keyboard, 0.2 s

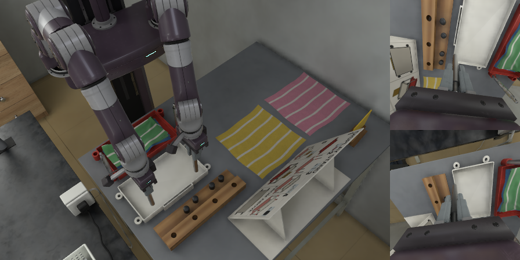R -220 930 486, 0 100 1, -64 0 77, 15. L -74 933 607, -1 100 1, -64 -1 77, 15. Base. Camera 1122, -6 80 60, 100 8 0

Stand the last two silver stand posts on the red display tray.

R> a2 r2 w3 x15 L> a2 r2 w3 x15 B -44 0 0.0
